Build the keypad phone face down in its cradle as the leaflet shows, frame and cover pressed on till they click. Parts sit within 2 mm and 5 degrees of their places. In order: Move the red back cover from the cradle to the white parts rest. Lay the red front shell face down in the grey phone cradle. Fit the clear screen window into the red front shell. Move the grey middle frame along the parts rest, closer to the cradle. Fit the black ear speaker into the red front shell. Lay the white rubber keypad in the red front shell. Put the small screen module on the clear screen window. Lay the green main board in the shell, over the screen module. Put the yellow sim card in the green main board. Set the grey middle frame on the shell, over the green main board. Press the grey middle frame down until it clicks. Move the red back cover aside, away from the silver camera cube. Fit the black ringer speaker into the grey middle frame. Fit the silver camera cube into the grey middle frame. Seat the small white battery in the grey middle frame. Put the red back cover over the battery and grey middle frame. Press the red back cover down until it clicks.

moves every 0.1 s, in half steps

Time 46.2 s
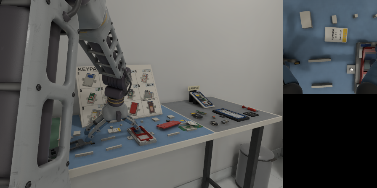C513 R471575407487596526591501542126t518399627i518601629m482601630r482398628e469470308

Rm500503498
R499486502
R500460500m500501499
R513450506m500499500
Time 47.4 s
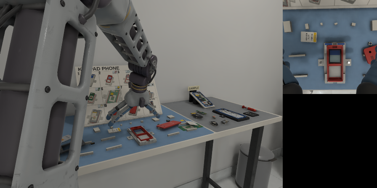C513 R491562414485593533591500542126t518399627i518601629m482602629r482398628e475471309

R521496508
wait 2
R500500500
Rt500501501i500500501m500499501r500501501
Rt500507507i500493506m500492506r500508507
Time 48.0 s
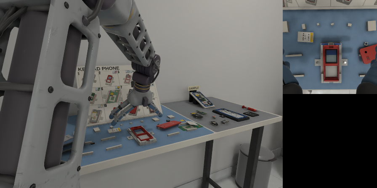C513 R494562415485593533591500542126t518399627i518602629m482602629r482398628e476471310

Rt500517514i500483513m500482513r500518513
Rt500523516i500476515m500476515r500524515
Rt500519512i500479512m500479512r500521512
hold
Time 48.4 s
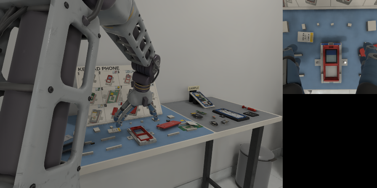C513 R494562415485593533591500542126t518421644i518580644m482580644r482420644e476471310

hold
Rt500502501
hold
R500502500t500504500i500496500m500496500r500504500
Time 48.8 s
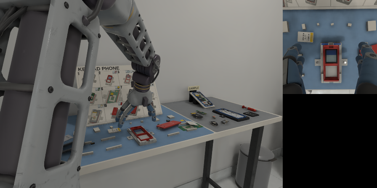C513 R494562415485593533591500542126t518427647i518574647m482574646r482426646e476471310

Rt500507500i500492500m500493500r500508500
R500504500t500509500i500490500m500490500r500510500
R500506500502500501500t500510500i500490500m500490500r500510500
R500506500t500509500i500490500m500490500r500510500
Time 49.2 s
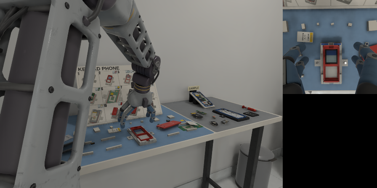C513 R494563415484593534591500542107t518438647i518562647m482562647r482438647e476471310

R500504500t500507500i500490500m500490500r500510500
R500504500t500505500i500489500m500489500r500511500
R500504500t500505500i500489500m500489500r500511500
R500504500t500506500i500489499m500489498r500512498
